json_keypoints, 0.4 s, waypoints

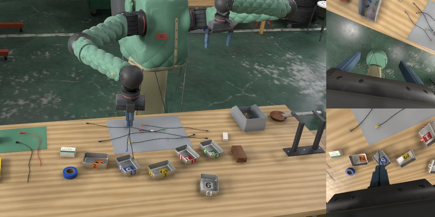R 972 -522 201, -1 0 -100, 31 95 0, 2. L 631 45 343, 0 0 -100, 0 -100 0, 110. Camera 2277 -999 1123, -77 37 -52, 38 92 8
{"right": {"points": [973.3, -522.8, 321.0, 968.7, -532.7, 201.0, 975.4, -512.0, 201.0]}, "left": {"points": [631.1, 44.3, 463.2, 630.9, -20.4, 343.1, 630.8, 109.6, 343.4]}}

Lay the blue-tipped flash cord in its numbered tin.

{"right": {"points": [999.9, -532.4, 320.8, 997.8, -544.5, 200.8, 1001.5, -520.8, 200.7]}, "left": {"points": [630.7, 44.4, 463.5, 630.6, -20.5, 343.5, 630.6, 109.5, 343.6]}}
